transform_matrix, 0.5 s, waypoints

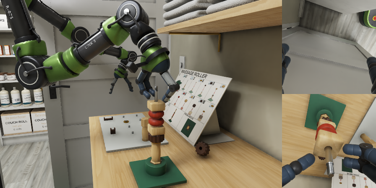R 444 -518 236, 16 10 -98, -21 98 7, 41, tips 0 -30 130, 12 29 131, -12 28 131. L 636 241 108, 0 0 -100, -100 0 0, 126, tips 0 75 145, 12 -74 147, -12 -74 147. Base. Camera 141 -995 378, 45 87 -22, 89 -46 -1
right matrix: -0.964 -0.212 0.163 0.444 -0.197 0.975 0.102 -0.518 -0.180 0.066 -0.981 0.236; gripper: 0.041; thumb: 0.000 -0.030 0.130; index: 0.012 0.029 0.131; middle: -0.012 0.028 0.131
left matrix: -0.002 -1.000 -0.002 0.636 -1.000 0.002 0.000 0.241 0.000 0.002 -1.000 0.108; gripper: 0.126; thumb: 0.000 0.075 0.145; index: 0.012 -0.074 0.147; middle: -0.012 -0.074 0.147
base: 0.000 0.000 0.000

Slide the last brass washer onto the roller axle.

right matrix: -0.964 -0.212 0.163 0.406 -0.197 0.975 0.102 -0.515 -0.180 0.066 -0.981 0.259; gripper: 0.048; thumb: 0.000 -0.033 0.130; index: 0.012 0.032 0.131; middle: -0.012 0.032 0.131
left matrix: -0.002 -1.000 -0.001 0.636 -1.000 0.002 0.000 0.241 0.000 0.001 -1.000 0.108
base: 0.000 0.000 0.001
